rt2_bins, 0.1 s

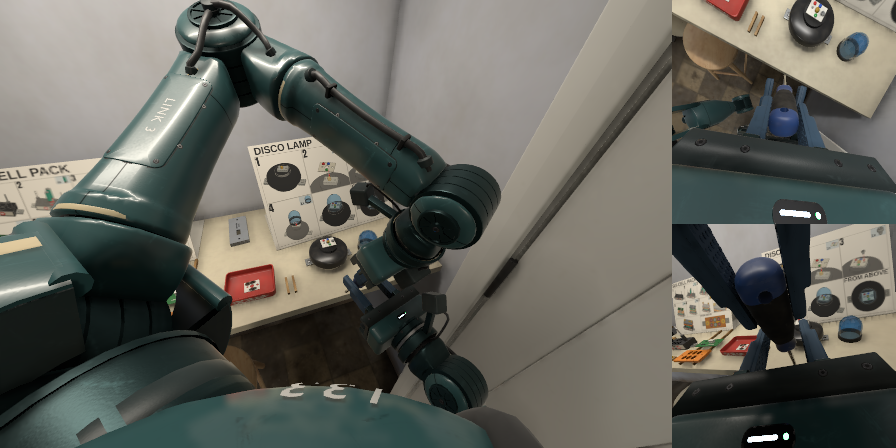R 345 154 140, 41 91 0, 91 -41 0, 40. L 333 129 185, 16 38 -91, 92 -40 0, 33. Base. Head 33 40. Camera 100 47 494, 64 42 -64, 55 -83 0

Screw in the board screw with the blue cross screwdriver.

0 128 128 128 128 128 128 244 128 128 128 128 128 128 254 128 128 128 128 128
